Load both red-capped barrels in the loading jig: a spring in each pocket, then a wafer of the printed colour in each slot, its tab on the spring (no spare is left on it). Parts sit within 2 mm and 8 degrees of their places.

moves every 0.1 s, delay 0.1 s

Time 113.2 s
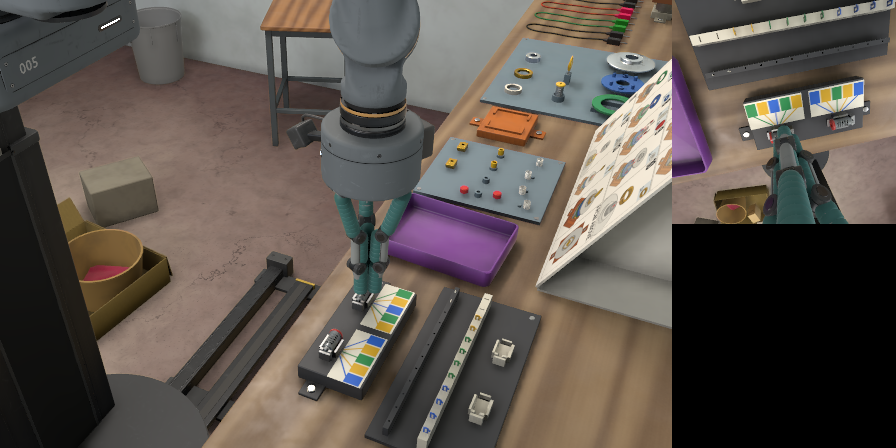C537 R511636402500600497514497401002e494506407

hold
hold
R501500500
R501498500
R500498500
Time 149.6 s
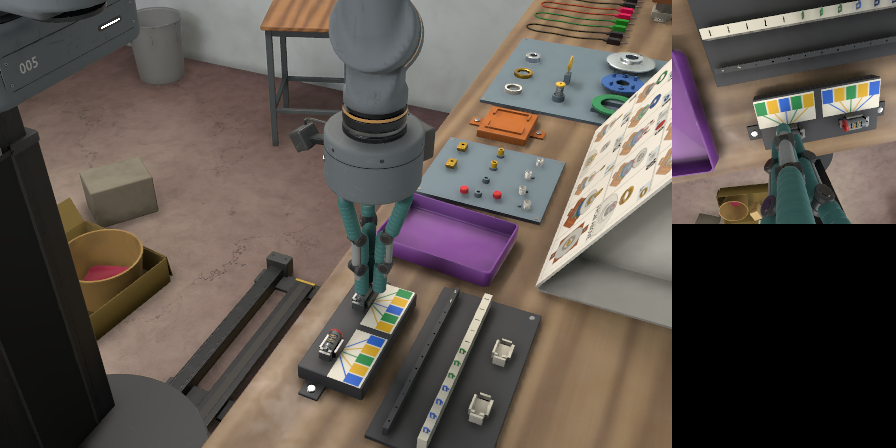C537 R512638405500600500514500401008e496508408

R500496500
R502493499
R508493492
R517497484500501500500
R526500476
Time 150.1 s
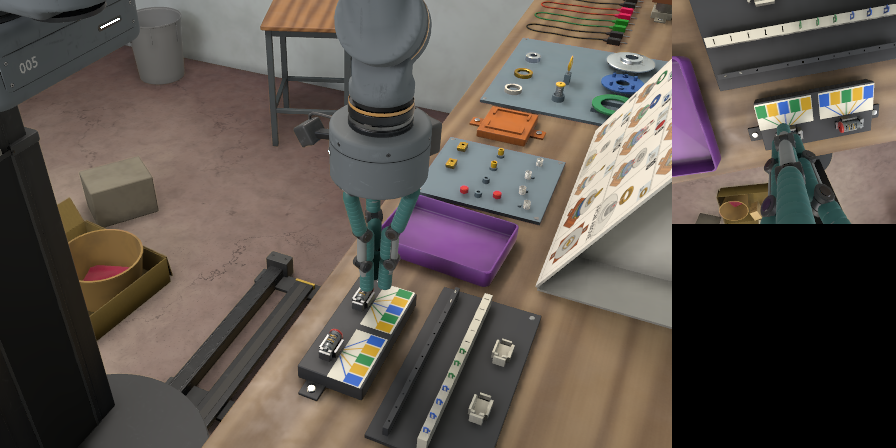C537 R514635403501600500514500401008e495506408

R533501470500502500500
R536502467
R535504468500502499500
R530505472499502499500
R524504478
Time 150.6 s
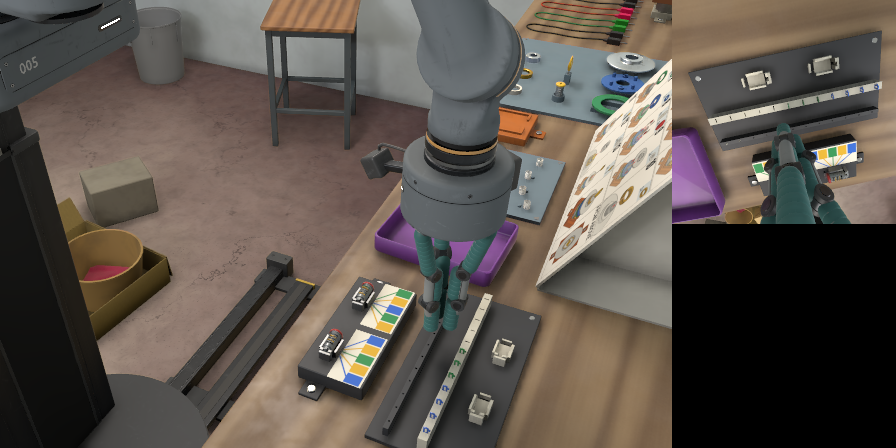C537 R533637386500600500510500401008e498518398

R515503487
R507503494
R503505498500501499500
R501507499
R500506499
